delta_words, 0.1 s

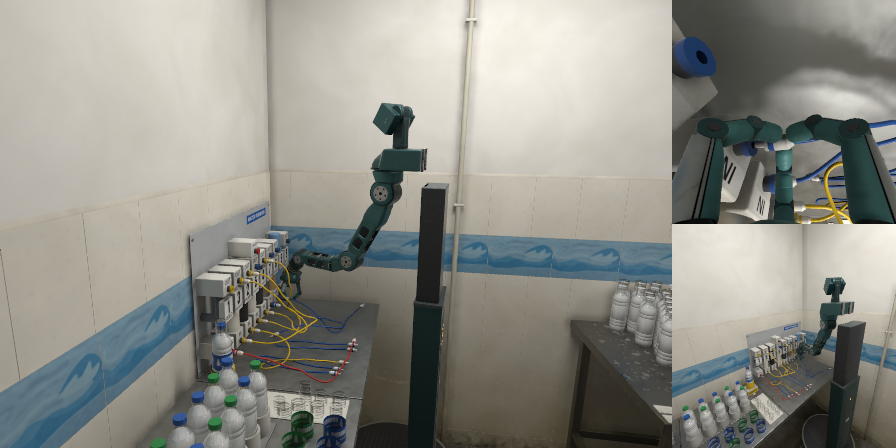R -230 769 1938, -14 98 -11, 60 0 -80, 11, tips 0 -11 136, 10 6 136, -16 9 137. Base. Camera 849, 0 20 98, 100 -1 0

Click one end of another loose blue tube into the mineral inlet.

R left 5 away 1 close 11t500510492i485491488m521488486 B500500500
